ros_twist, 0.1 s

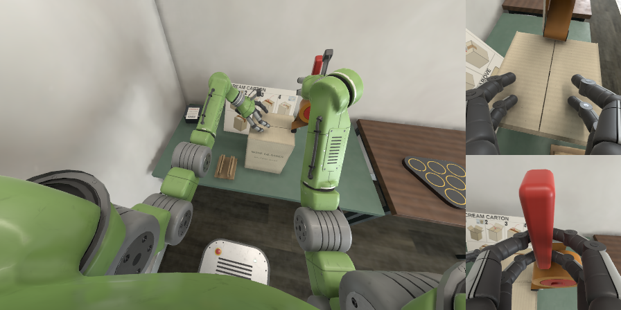R 657 -149 480, 90 -7 -44, 0 -99 16, 15, tips 19 -15 146, 18 16 145, -18 16 145, -18 -15 146. L 662 -10 288, 13 -74 -66, -99 -17 0, 76, tips 18 46 146, 18 -46 146, -18 -47 147, -18 46 147. Base. Head 12 55. Camera 104 15 784, 56 12 -82, 21 -98 0

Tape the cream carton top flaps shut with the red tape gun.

right_twist: {linear: {x: -0.002, y: 0.088, z: -0.005}, angular: {x: -0.02, y: 0.02, z: 0.00}}
right_gripper: {position: 0.000}
right_thumb: {thumb_x: 0.000, thumb_y: 0.000, thumb_z: 0.000}
right_index: {index_x: 0.000, index_y: 0.000, index_z: 0.000}
right_middle: {middle_x: 0.000, middle_y: 0.000, middle_z: 0.000}
right_ring: {ring_x: 0.000, ring_y: 0.000, ring_z: 0.000}
left_twist: {linear: {x: 0.000, y: 0.000, z: 0.000}, angular: {x: 0.00, y: 0.00, z: 0.00}}
left_gripper: {position: 0.077}
left_thumb: {thumb_x: 0.000, thumb_y: 0.000, thumb_z: 0.000}
left_index: {index_x: 0.000, index_y: 0.000, index_z: 0.000}
left_middle: {middle_x: 0.000, middle_y: 0.000, middle_z: 0.000}
left_ring: {ring_x: 0.000, ring_y: 0.000, ring_z: 0.000}
cmd_vel: {linear: {x: 0.000, y: 0.000}, angular: {z: 0.00}}
head: {pan: 0.00, tilt: 0.00}
